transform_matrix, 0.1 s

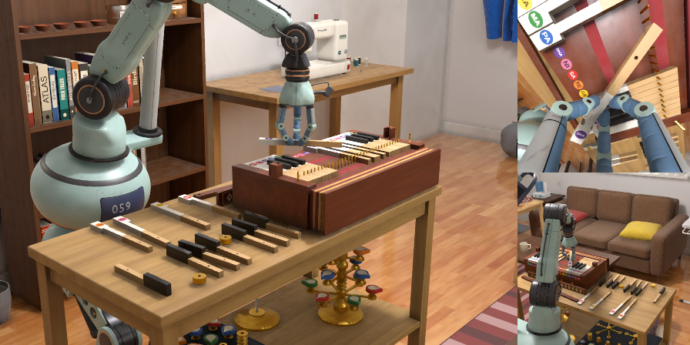R 454 233 160, 0 -1 -100, 60 -80 1, 14, tips 0 -14 147, 12 9 147, -13 8 146. Base. Camera 1543 -1056 602, -66 69 -30, 73 69 -1
matrix: 0.799 0.602 -0.002 0.454 0.602 -0.799 -0.012 0.233 -0.009 0.009 -1.000 0.160; gripper: 0.014; thumb: 0.000 -0.014 0.147; index: 0.012 0.009 0.147; middle: -0.013 0.008 0.146
base: 0.000 0.000 0.000

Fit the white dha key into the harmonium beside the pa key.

matrix: 0.976 0.216 -0.005 0.470 0.216 -0.976 -0.002 0.295 -0.005 0.001 -1.000 0.159; gripper: 0.000; thumb: 0.000 0.003 0.137; index: 0.006 -0.004 0.141; middle: -0.007 -0.004 0.141
